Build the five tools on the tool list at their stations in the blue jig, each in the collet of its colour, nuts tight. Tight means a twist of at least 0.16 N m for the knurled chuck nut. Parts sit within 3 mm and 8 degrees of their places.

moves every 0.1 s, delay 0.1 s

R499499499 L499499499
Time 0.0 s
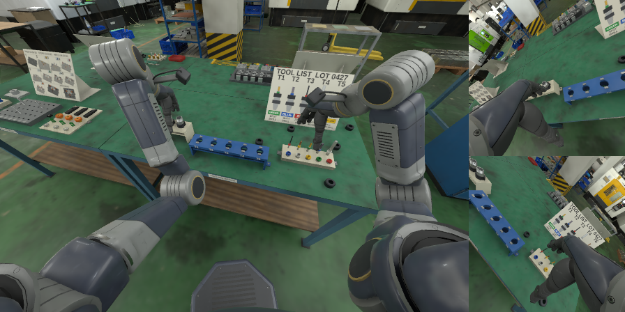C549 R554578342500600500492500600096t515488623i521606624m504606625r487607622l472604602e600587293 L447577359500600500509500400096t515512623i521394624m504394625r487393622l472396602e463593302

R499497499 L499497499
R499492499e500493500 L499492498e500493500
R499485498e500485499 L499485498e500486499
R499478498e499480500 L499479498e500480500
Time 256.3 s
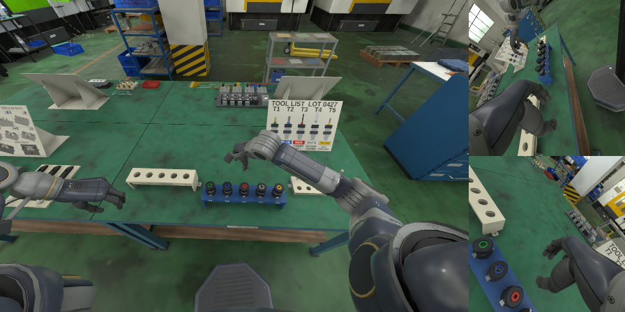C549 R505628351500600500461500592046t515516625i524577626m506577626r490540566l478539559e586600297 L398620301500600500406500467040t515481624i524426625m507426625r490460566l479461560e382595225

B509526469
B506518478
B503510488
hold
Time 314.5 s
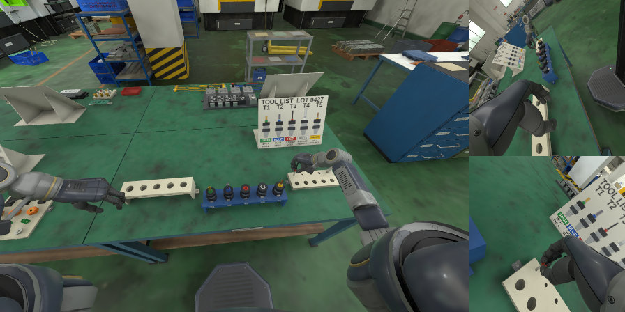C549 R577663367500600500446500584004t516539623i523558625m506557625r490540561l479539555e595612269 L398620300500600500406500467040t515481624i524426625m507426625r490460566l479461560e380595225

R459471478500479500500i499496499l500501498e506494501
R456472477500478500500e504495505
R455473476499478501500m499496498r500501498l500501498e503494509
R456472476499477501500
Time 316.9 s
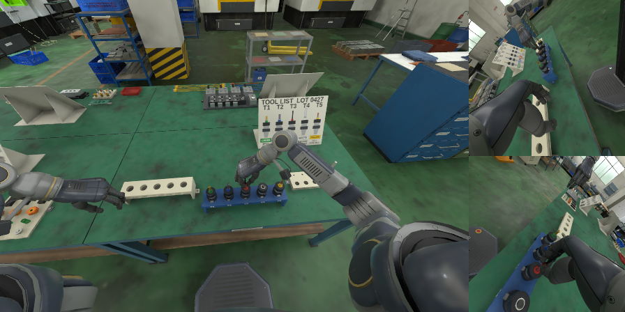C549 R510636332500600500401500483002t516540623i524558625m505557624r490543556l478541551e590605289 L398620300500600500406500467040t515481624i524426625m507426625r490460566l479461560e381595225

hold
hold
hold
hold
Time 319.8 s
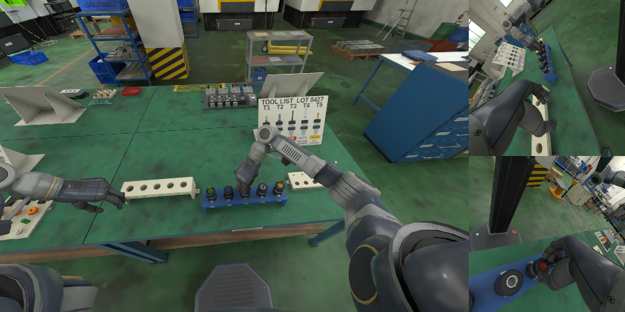C549 R511644332500600500437500422038t516522624i524575625m506573625r490542559l478541553e581599301 L398620300500600500406500467040t515481624i524426625m507426625r490460566l479461560e381595225

R499499499500455500500t500498500i500499500r500500504e468473529
R499498499500455500500i500494500r500500502l500500502e470465528
R500499499500455500500r500500502e470459526
R501500499500458500500e472468518
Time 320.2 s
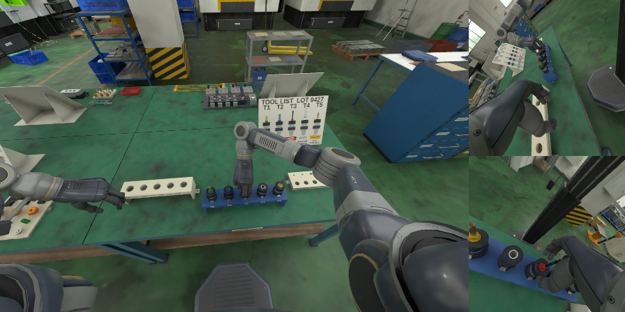C549 R510644332500600500503500400046t515517624i524578625m506577625r490541564l478540557e568586314 L398620300500600500406500467040t515481624i524426625m507426625r490460566l479461560e381595224

R501504499500475500500r500499501l501500502
R501508499500492500500r500499501
R502508499
R502506499r500500501
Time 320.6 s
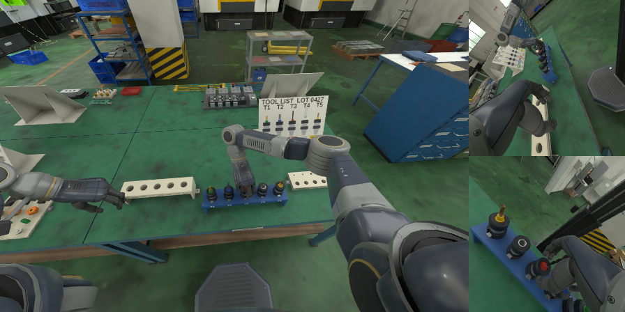C549 R511646332500600499534499406045t515517624i523577625m506577625r490540565l479540559e561579319 L398620300500600500406500467040t515481624i524426625m507426625r490460566l479461560e381595225

R501503499
hold
hold
hold
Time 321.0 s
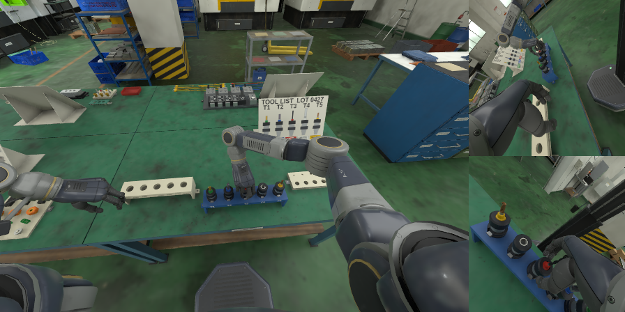C549 R510648332500600500534500406045t515517624i523577625m506577625r490541566l479540559e560580319 L398620300500600500406500467040t515481624i524426625m507426625r490460566l479461560e381595225

Rt500504500i500497500m500496500
Ri500496500m500495500
Rt500504500i500496500m500495500
Rt500504500i500496500m500495500
Rt500499500i500496500m500500499
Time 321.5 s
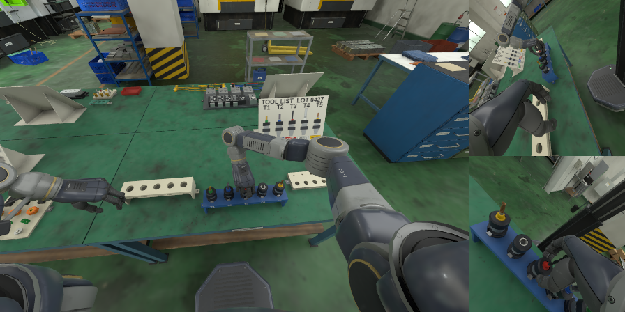C549 R510648332500600500534500406039t515520624i523573625m506573626r490541566l479540559e560580319 L398620300500600500406500467040t515481624i524426625m507426625r490460566l479461560e381595225

Ri500499500
Rt501517497i499494499m500491497r500500499l500500499
Rt503534490i498485497m499483495r500500497l500500497
R501500499500504500500t503533489i498484496m499483494
R502500499500522500500t503533489i499483496m499482494r500500497e513504496
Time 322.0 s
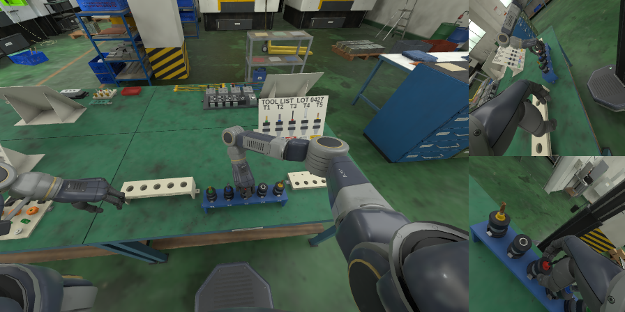C549 R510648332500600500533500406034t515522624i523571625m506571625r490541564l479540558e560580319 L398620300500600500406500467040t515481624i524426625m507426625r490460566l479461560e381595225

R502500499500541501500i499483495r500500497l501501498
R502500499501549500500t503534488i498482495m500481494l501501498e536514485
R502500499501550500500t504538485i497480494m500479492r500500497l501501498
R502500499500550501500t505543482i497478493m500477491r500500497l500500498e542516476
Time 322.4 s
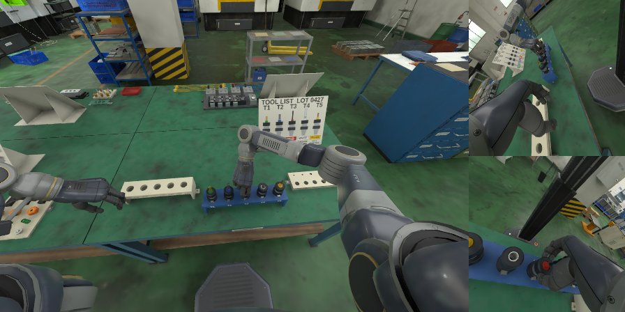C549 R511648332500600500473500404034t515523624i524571625m505571625r490540561l479541555e571584315 L398620300500600500406500467040t515481624i524426625m507426625r490460566l479461560e381595225

R502500499500551500500t506544480i497477493m500476490l500500498
R502500499500551500500i497477492r500501497l500500498e540515467
R503501499501550500500l500501498
R503501499501550500500
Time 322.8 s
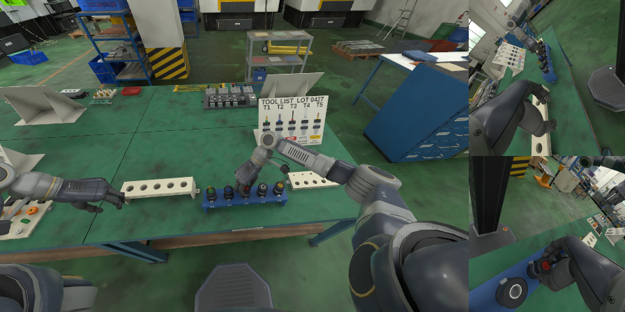C549 R511648332500600500413500451033t515523624i524571625m506571625r490541558l479541553e589591302 L398620300500600500406500467040t515481624i524426625m507426625r490460566l479461560e381595225

R503501499501550500500e527510464
R503501499500548500500i497476492r499501499
R503501499500545499500
R503501498500544499500
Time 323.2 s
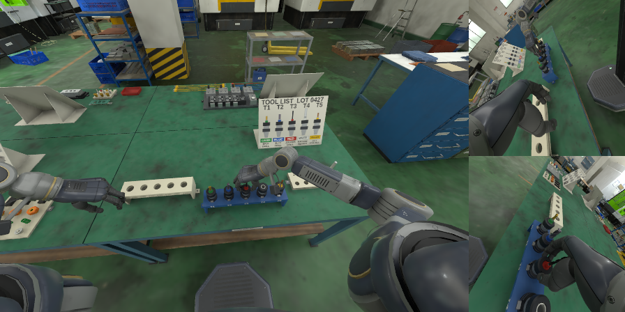C549 R511648332500600499403500524033t515524624i525571625m506571625r490542557l478542551e600596287 L398620301500600500406500467040t515481624i524426625m507426625r490460566l479461560e381595225

R502501498501544499500e492530474
R502501498501545499500
R502501499500548499500
R502500499500550499500
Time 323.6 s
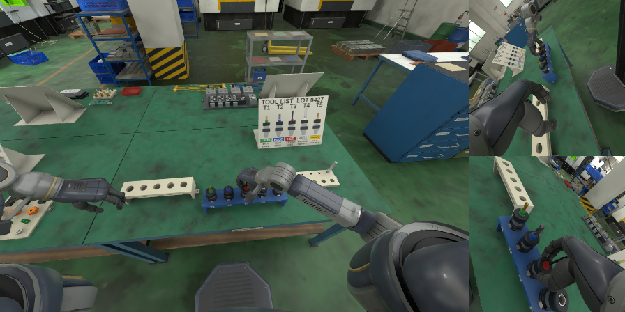C549 R510648332499600500440500580033t516524624i525571625m506571625r490542556l478542551e597608276 L398620301500600500406500467040t515481624i524426625m507426625r490460566l479461560e381595225

R502500499500551499500
R502500499500548498500e451525501
R502500499500539498500
R502501498500529499500
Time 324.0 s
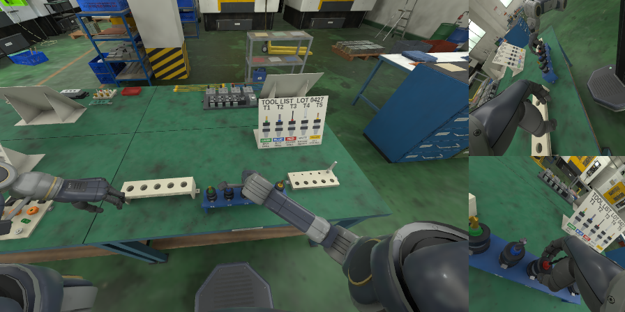C549 R510648332500600500509500600033t513523624i525571625m507572625r490542556l478542551e577623271 L398620301500600500406500467040t515481624i524426625m507426625r490460566l479461560e381595225

R503500498500521500500
R504500498500513499500t513544480m497474488r500501499l500500499
R504500498500506499500t516544480i495479493m497473488
hold
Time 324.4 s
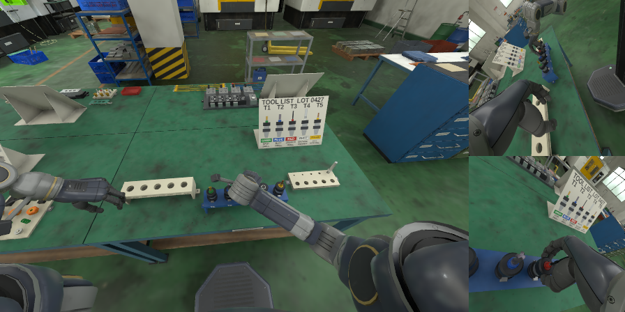C549 R510648332500600501535499594032t508524623i526569625m507573626r490542556l478542551e568625274 L398620300500600500406500467040t515481624i524426625m507426625r490460566l479461560e382595225

Rt517544480
hold
Rt509526492i498488497m498484495
Rt499503500i500499500m500498500
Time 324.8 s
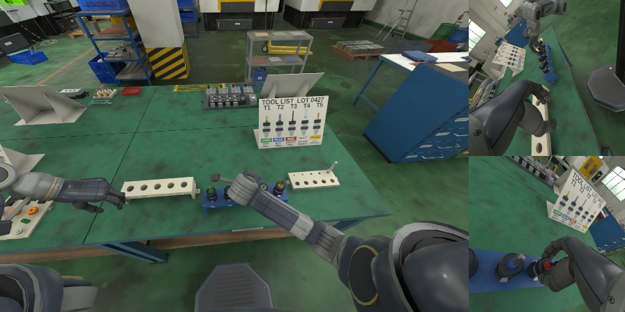C549 R510648332500600501535499594032t512524624i524569625m508572626r490543556l478542551e568625274 L398620300500600500406500467040t515481624i524426625m507426625r490460566l479461560e382595224

R505501498499500500500t498499500i500501500m500501500
R505501498499499500500t498498500i500503500m500503500
R503497498500493500500t498498499i500503500m500504500e507498502
R501489499500483500500t500493499i499506500m500507500r500499502l500499501
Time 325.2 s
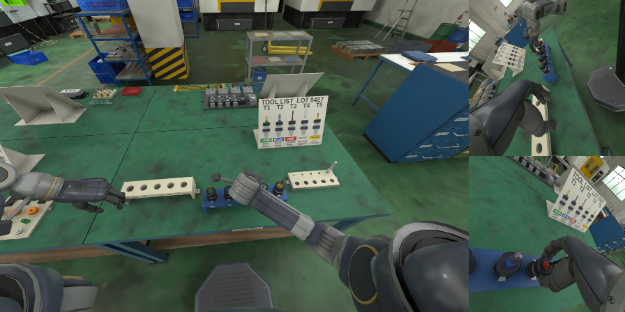C549 R511648332500600500533500594039t510520624i525573625m508575626r490543556l478542551e568625274 L398620301500600500406500467040t515481624i524426625m507426625r490460566l479461560e381595225

R501480499499473500500t503491500i499510500m499507500r500499504l500499503
R500473499499465500500t504494500i499508500m499502499r500498507l501498506e526487505
R500466499500469500500t503498500i499502500e524484513
R501461499500484500500t502501501r500499503l501500502e510484523
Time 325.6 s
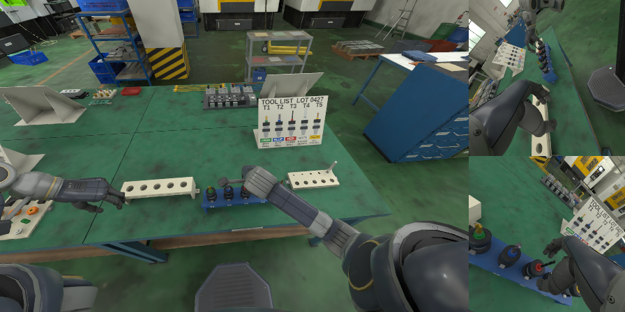C549 R510638332501600500491501600053t513513624i524581625m507580625r490541561l478540555e576622276 L398620301500600500406500467040t515481624i524426625m507426625r490460566l479461560e381595225

R511466502r500500502l500500502e506488518
R532481510500500501500r500500502e517494495
R549495516t501501500e525499475
R555503517r500500502l500500502e524501469
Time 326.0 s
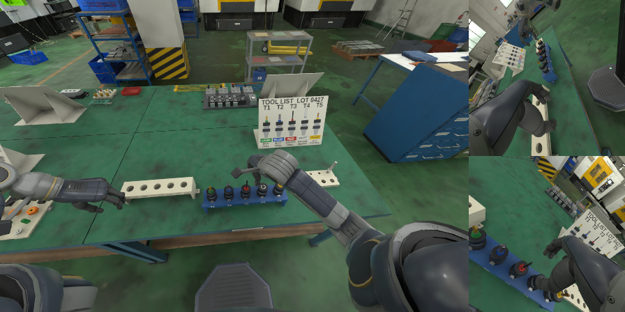C549 R520627335500600500483500599051t514514625i524579625m507579625r490541564l478539557e583617280 L398620301500600500406500467040t515481624i524426625m507426625r490460566l479461560e381595225

R556505517r500500502e520500470
R556506518e517497474
R555507519l501500501
R554510518
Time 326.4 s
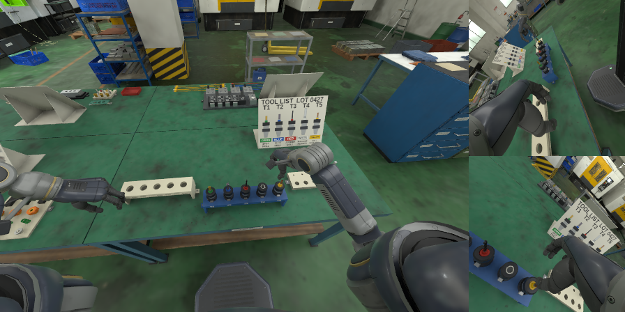C549 R544629344500600499483501599050t515514625i524579625m507579625r490541566l478539559e591616267 L398620301500600500406500467040t515481624i524426625m507426625r490460566l479461560e380595225

R552513517
R552516517e510494488
R552517517
R553518517
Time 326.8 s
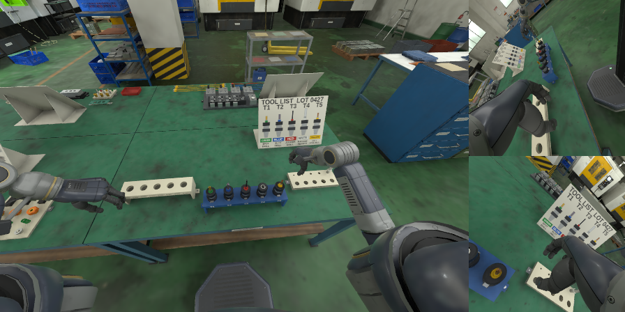C549 R568636352500600499483501599050t515514625i524579625m507579625r490541566l479539560e596615259 L398620301500600500406500467040t515481624i524426625m507426625r490460566l479461560e381595225

R552518517
R552518516
R551518516e511488507
R551518517
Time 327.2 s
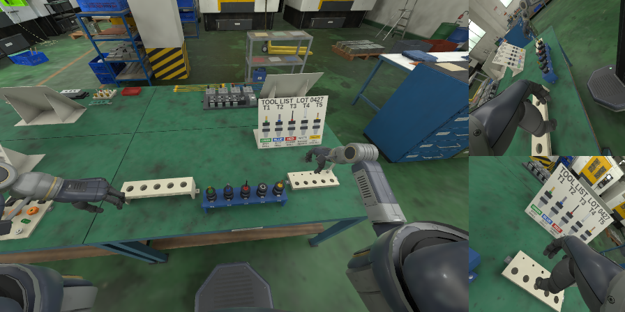C549 R591644360500600499483501599050t515514625i524579625m507579625r490541566l479539560e599611259 L398620301500600500406500467040t515481624i524426625m507426625r490460566l479461560e381595225

R552518517
R551519517
R548518516
R542518514
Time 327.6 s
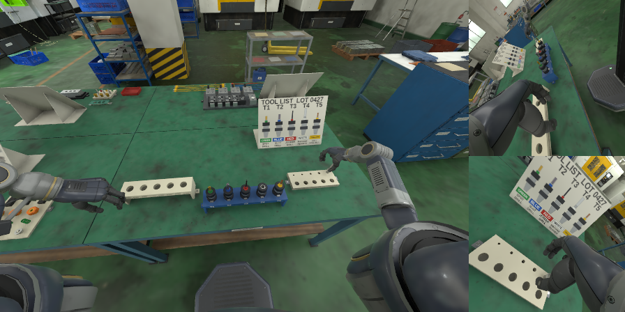C549 R614653368500600499483501599050t515514625i524579625m507579625r490541566l479539560e603605266 L398620301500600500406500467040t515481624i524426625m507426625r490460566l479461560e380595225

R532517510
R521515506
R512510503
R504504501
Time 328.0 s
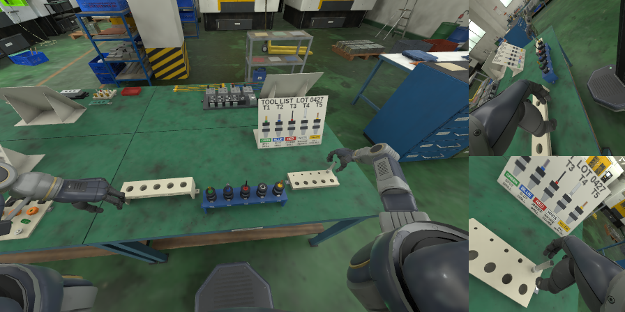C549 R627660372500600499483501599050t515514625i524579625m507579625r490541566l479539560e603600276 L398620300500600500406500467040t515481624i524426625m507426625r490460566l479461560e380595225

hold
hold
hold
hold
hold
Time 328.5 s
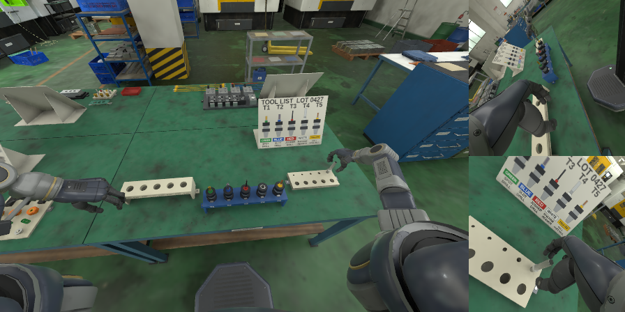C549 R627661372500600500483500599050t515514625i524579625m507579625r490541566l479539560e603600277 L398620301500600500406500467040t515481624i524426625m507426625r490460566l479461560e380595225

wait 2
R499507499t500508500i500493500m500493500
R498515500t500504500i500498500m500498500
R498518500t501519497i499491499m499492499r500500498l500500498
R499516499t500504500i500495500m500495500r500499500l500499500
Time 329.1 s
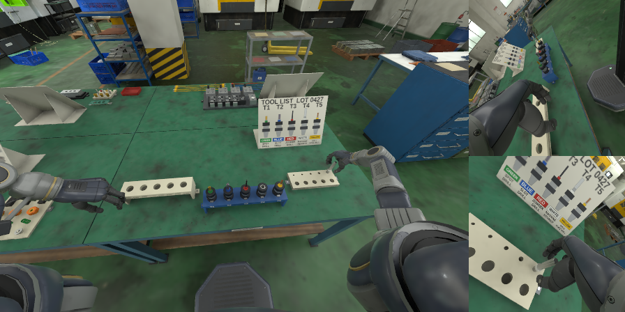C549 R627665372500600500483500599041t515519625i524576625m507576625r490541566l479539560e601601279 L398620301500600500406500467040t515481624i524426625m507426625r490460566l479461560e380595225

R500512499t500503500m500496500
R500508499t499498501i501497501m500496501r500500501l500500501
R500504499t501513497i500494499m500494499r500501499l500501499
Rt500501500i500498500m500498500r500501500l500501500
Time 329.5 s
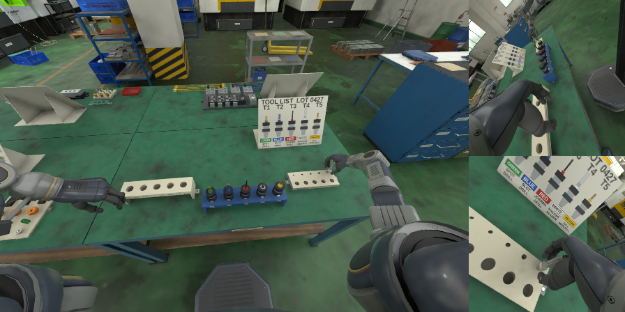C549 R627670372500600500483500599030t515525624i524570626m506570625r490540566l479539559e600602281 L398620300500600500406500467040t515481624i524426625m507426625r490460566l479461560e380595225

Rt500498500
Rr500500501
hold
hold
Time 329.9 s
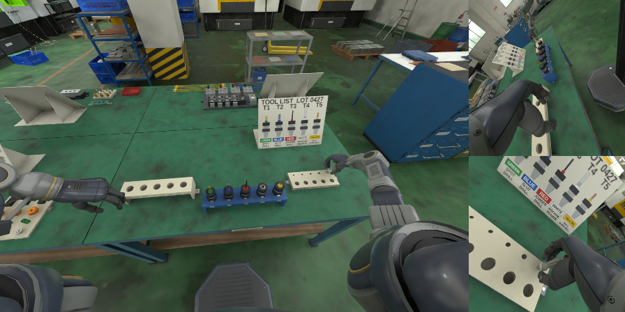C549 R627671372500600500483500599027t515526624i524568625m506568625r490541566l478540559e599602281 L398620300500600500406500467040t515481624i524426625m507426625r490460566l479461560e380595225

hold
hold
hold
hold
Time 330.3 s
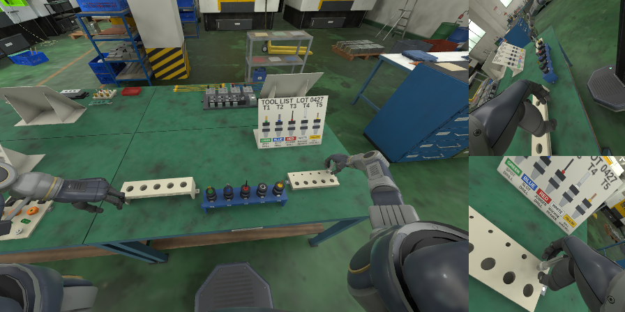C549 R627671372500600500483500599028t515525624i524568625m506568625r490541566l478540559e599602281 L398620300500600500406500467040t515481624i524426625m507426625r490460566l479461560e380595225

Rt500504500i500495500m500496500
hold
Ri500494500m500496500
Rt500503500i500494500m500496500
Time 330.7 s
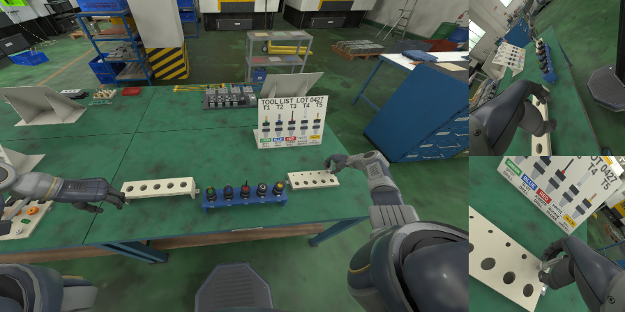C549 R627671372500600500483500599021t515529624i524564626m506565625r490541566l478540559e599602281 L398620300500600500406500467040t515481624i524426625m507426625r490460566l479461560e380595225

Rt500503501i500494500m500496501
Ri500494499m500496500
Rt500501500i500499499m500495500
Rt500499500m500494500
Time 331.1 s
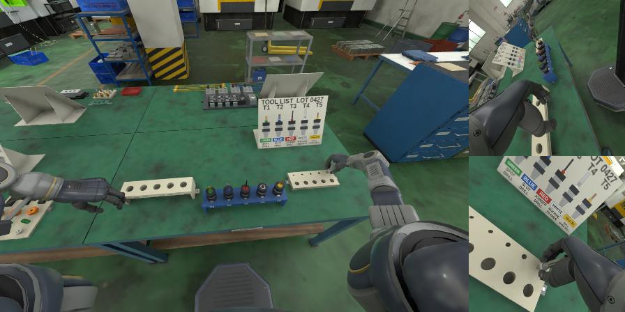C549 R627671372500600500483500599015t515530625i524558626m506561626r490541566l478540559e599602281 L398620300500600500406500467040t515481624i524426625m507426625r490460566l479461560e380595225

Rt500504499i499498500m500499500
Rt501510498i499496500m500498499r500500499l501500499
Rt501513497i499495499m500498498r500500497l501500497
Rt501509498
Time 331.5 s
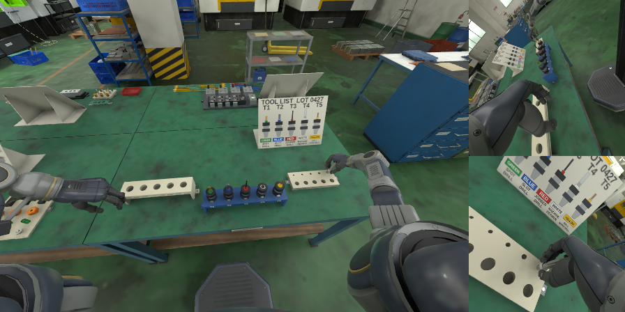C549 R627670372500600500483500599013t515531625i524559626m507560626r490541566l479540559e599602281 L398620300500600500406500467040t515481624i524426625m507426625r490460566l479461560e380595225

R500497498t500509498m499496498r500500497
R500489499i499494498r500500497l500500498e506496496
R496479498501499500500l500500498
R482473492501494500500t501510497m500495497r500500497l500500498
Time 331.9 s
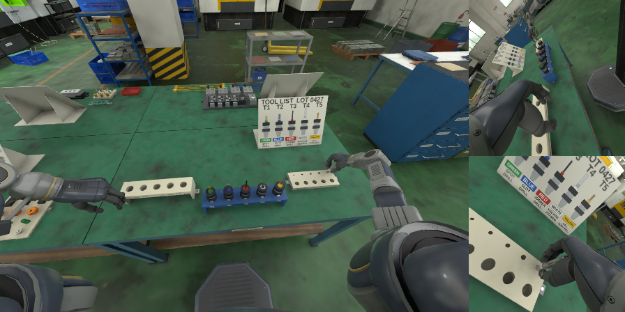C549 R627668372500600500483500599013t515532625i524558626m506560626r490540562l479540556e600601279 L398620300500600500406500467040t515481624i524426625m507426625r490460566l479461560e380595224

R466471485500489500500t501511497r500500497l501501498
R455470481500486500500t501512497i499494498l501501498
R450470480500484500500i499493498m500495498r500501497l500501498e502507479
R449471479499482501500l500500498e502504484
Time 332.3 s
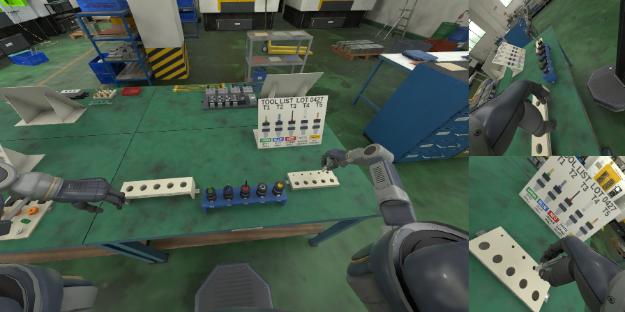C549 R611655366501600501466500594012t515532625i524558626m506560625r490540559l479541553e603605269 L398620300500600500406500467040t515481624i524426625m507426625r490460566l479461560e380595225

R449472479499482501500t501512496l500501498e501503489
R449472479500482501500e501502492
R449471479500482501500r499501499l500501499e501500496
R449472479499483501500e501499501
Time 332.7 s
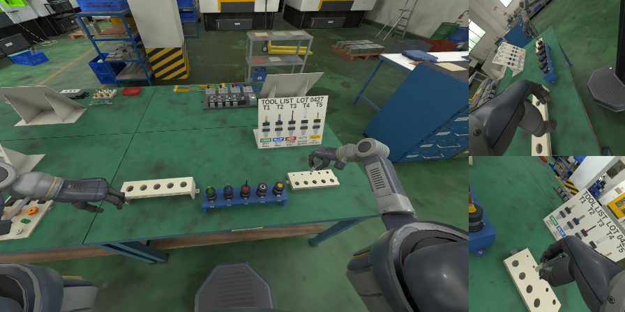C549 R588643357501600501442500581012t515532625i524558626m506560625r490541557l479542551e603607262 L398620301500600500406500467040t515481624i524426625m507426625r490460566l479461560e380595225

R448471479499483501500e501497505
R448471479500482500500t502511497r500501499e502495509
R449471479500482500500e502493513
R449472479499482501500e501492517
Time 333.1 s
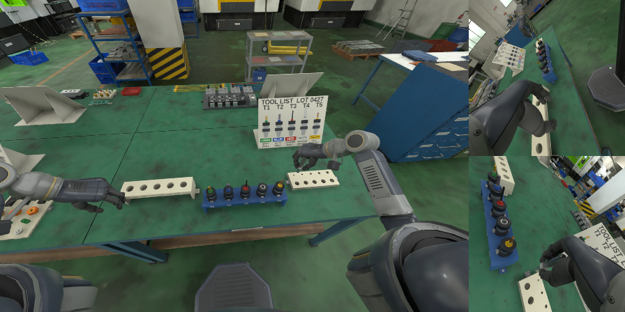C549 R565630348501600501423500563012t515532624i524558626m506560625r490542556l478542551e604606263 L398620301500600500406500467040t515481624i524426625m507426625r490460566l479461560e381595225

R448474479499482501500e500492521
R448486479500483501500e495497520
R449501479500483501500e491502517
R457517482499483501500
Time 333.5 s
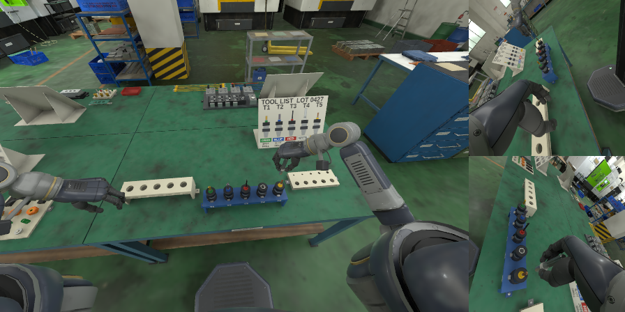C549 R542622339500600501408500540012t515532625i524558626m506560625r490543556l478542551e603603271 L398620301500600500406500467040t515481624i524426625m507426625r490460566l479461560e381595225

R469526486500484500500
R480524491500488500500
R488517494500492501500i498492497
R495509496
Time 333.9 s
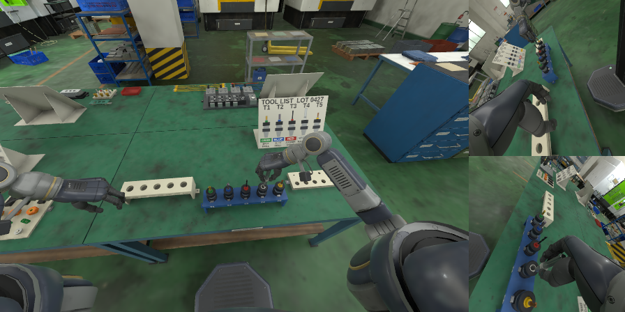C549 R529632334501600500402501520012t515532625i524558626m506560625r490543556l478542551e599607274 L398620301500600500406500467040t515481624i524426625m507426625r490460566l479461560e381595225

hold
R501499499
hold
hold
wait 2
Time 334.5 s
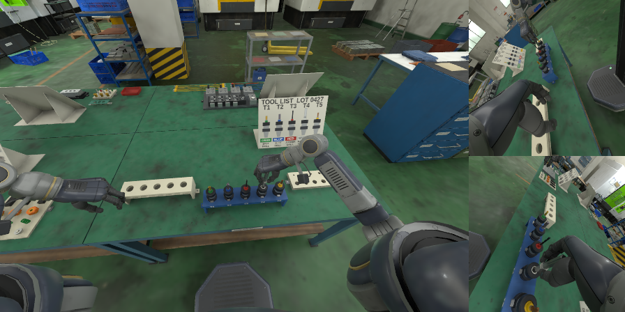C549 R529634334500600500402500518012t515532625i524558626m506560625r490543556l478542551e597608274 L398620301500600500406500467040t515481624i524426625m507426625r490460566l479461560e381595225

R502499499
hold
R501499499
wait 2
R500501498
R499503497
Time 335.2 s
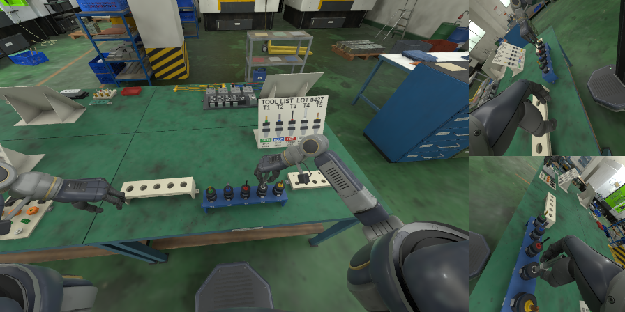C549 R529634334500600500402500518012t515532625i524558626m506560625r490543556l478542551e598608274 L398620301500600500406500467040t515481624i524426625m507426625r490460566l479461560e381595225

R500504497
R501503498
R500503499
R500503499
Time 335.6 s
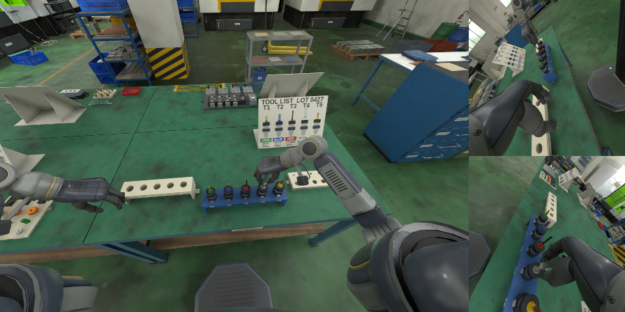C549 R529636333500600500402500518012t515532625i524558626m506560625r490543556l478542551e597609273 L398620301500600500406500467040t515481624i524426625m507426625r490460566l479461560e381595225

R501502499
R501501499
hold
hold
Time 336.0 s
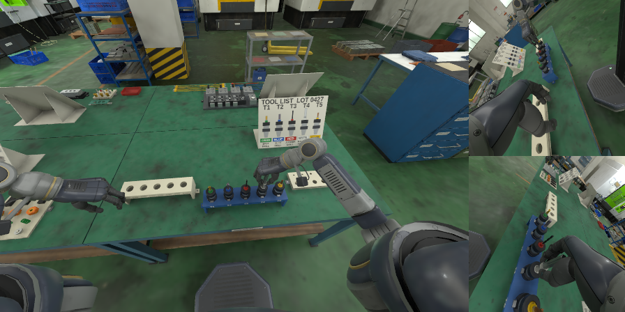C549 R528637333500600500402500518012t515532625i524558626m506560625r490543556l478542551e597610272 L398620301500600500406500467040t515481624i524426625m507426625r490460566l479461560e381595225

hold
R500503499
R500508500
R501511500
R501512499
R500510499
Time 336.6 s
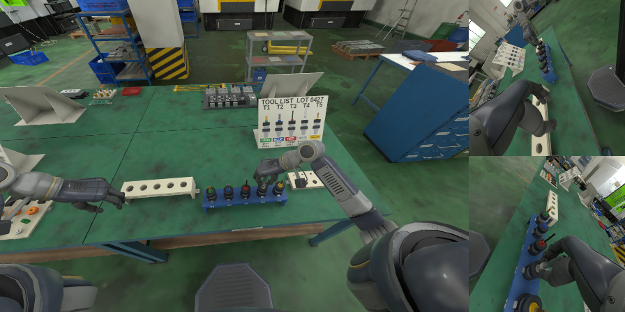C549 R528640334500600500402500518012t515532625i524558626m506560625r490543556l478542551e596611271 L398620301500600500406500467040t515481624i524426625m507426625r490460566l479461560e381595225

R501507499
R501504499
hold
hold
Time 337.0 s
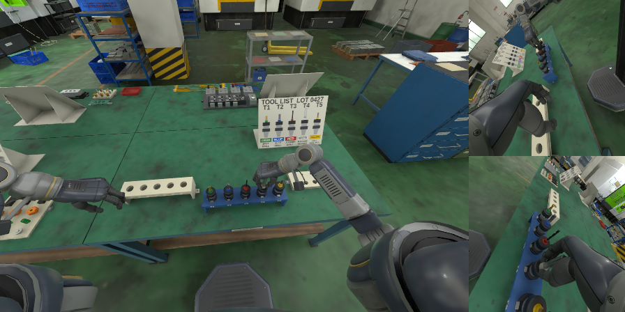C549 R528644334500600500402500518012t515532625i524557625m506560625r490543556l478542551e595612270 L398620301500600500406500467040t515481624i524426625m507426625r490460566l479461560e381595225

R501500499500499500500t500506498i499496498m500498499
R501500499500498500500t500501500i500501500m500500501
R500500499500498500500t500499500i500502500m500502500
R501500499500495500500t500498500i500503500m500503500e503494506
